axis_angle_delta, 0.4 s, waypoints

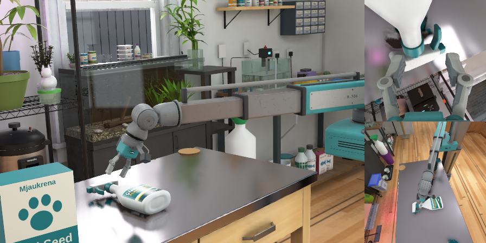R 423 888 993, 30 40 -87, -4 91 41, 45. Camera -818 1754 1459, 72 -67 -20, -68 -73 -4

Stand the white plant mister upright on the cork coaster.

position: 0.0 -0.1 -5.6; rotation: -0.89 0.47 0.00 0.1
